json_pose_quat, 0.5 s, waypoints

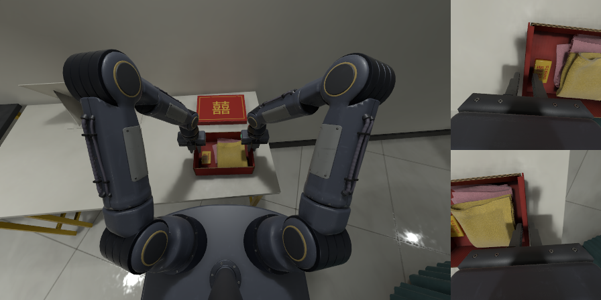R 452 -121 78, 0 0 -100, 3 -100 0, 14. L 443 138 78, 0 0 -100, 3 -100 0, 26. Base. Head 0 60. Camera 40 0 779, 50 0 -87, 0 -100 0
{"right": {"position": [0.452, -0.121, 0.078], "rotation": [0.001, 1.000, 0.018, -0.001], "gripper": 0.014}, "left": {"position": [0.443, 0.138, 0.078], "rotation": [0.001, -1.000, -0.017, 0.001], "gripper": 0.026}, "base": [0.000, 0.000, 0.000], "head": [0.000, 1.045]}

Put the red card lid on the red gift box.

{"right": {"position": [0.452, -0.121, 0.090], "rotation": [0.002, 1.000, 0.018, -0.001], "gripper": 0.026}, "left": {"position": [0.443, 0.140, 0.091]}, "head": [0.000, 1.044]}
